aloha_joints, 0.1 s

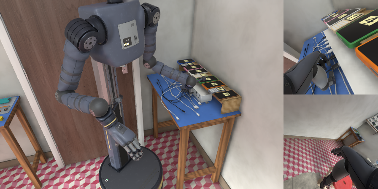R joints -28 13 17 131 29 -71 -14, 340 -301 209, 0 0 -100, 99 17 0, 96, tips 15 -12 123, 21 106 124, 4 106 125, -13 107 122, -28 104 102. L joints -14 11 14 83 -23 -91 136, 231 493 17, 9 20 -98, 80 -60 -5, 8, tips 16 -30 106, 18 -64 107, 7 -44 69, -10 -41 60, -22 -40 54. Torso joints 927. Base. Camera 752 -673 830, -55 64 -54, 78 62 -5
[-0.240, 0.195, 0.252, 1.448, -0.406, -1.586, 2.379, 0.09, 0.016, -0.030, 0.106, 0.018, -0.064, 0.107, 0.007, -0.044, 0.069, -0.010, -0.041, 0.060, -0.022, -0.040, 0.054, -0.480, 0.231, 0.296, 2.293, 0.498, -1.232, -0.242, 1.00, 0.015, -0.012, 0.123, 0.021, 0.106, 0.124, 0.004, 0.106, 0.125, -0.013, 0.107, 0.122, -0.028, 0.104, 0.102, 0.927, 0.000, 0.000, 0.000]

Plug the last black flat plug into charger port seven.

[-0.242, 0.196, 0.252, 1.453, -0.402, -1.587, 2.373, 0.10, 0.017, -0.030, 0.106, 0.018, -0.063, 0.107, 0.007, -0.044, 0.073, -0.010, -0.040, 0.065, -0.021, -0.040, 0.057, -0.483, 0.231, 0.298, 2.294, 0.500, -1.230, -0.243, 1.00, 0.015, -0.012, 0.123, 0.021, 0.106, 0.124, 0.004, 0.106, 0.125, -0.013, 0.107, 0.122, -0.028, 0.104, 0.102, 0.927, 0.000, 0.000, 0.000]
